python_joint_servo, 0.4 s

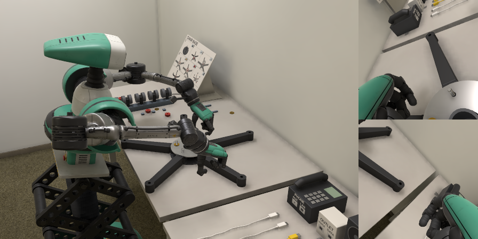R joints 65 135 -56 125 131 -46 -28, 354 -456 183, 0 0 -100, 96 27 0, 17, tips 16 24 106, 17 69 108, 6 44 75, -10 40 67, -19 34 62. L joints 93 31 -82 103 77 -57 14, 502 -62 86, -3 -5 -100, -50 87 -2, 21, tips 17 -22 106, 17 -71 107, 6 -43 74, -10 -40 66, -21 -40 59. Torso joints 165. Base. Camera -128 -1450 954, 31 83 -46, 93 -37 -3
right.servo_j([1.142, 2.360, -0.972, 2.177, 2.288, -0.801, -0.494])
right.gripper.move(0.017)
right.move_thumb(0.016, 0.024, 0.106)
right.move_index(0.017, 0.069, 0.108)
right.move_middle(0.006, 0.044, 0.075)
right.move_ring(-0.010, 0.040, 0.067)
right.move_little(-0.019, 0.034, 0.062)
left.servo_j([1.628, 0.539, -1.424, 1.803, 1.340, -0.997, 0.243])
left.gripper.move(0.021)
left.move_thumb(0.017, -0.022, 0.106)
left.move_index(0.017, -0.071, 0.107)
left.move_middle(0.006, -0.043, 0.074)
left.move_ring(-0.010, -0.040, 0.066)
left.move_little(-0.021, -0.040, 0.059)
torso.move(0.165)
base.move(0.000, 0.000, 0.000)

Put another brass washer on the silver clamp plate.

right.servo_j([1.143, 2.361, -0.972, 2.177, 2.289, -0.802, -0.494])
right.move_thumb(0.017, 0.024, 0.107)
right.move_middle(0.006, 0.044, 0.074)
left.servo_j([1.669, 0.521, -1.430, 1.823, 1.301, -1.045, 0.280])
left.move_thumb(0.017, -0.021, 0.106)
left.move_index(0.017, -0.072, 0.108)
left.move_middle(0.006, -0.044, 0.074)
left.move_ring(-0.010, -0.040, 0.065)
left.move_little(-0.021, -0.039, 0.059)
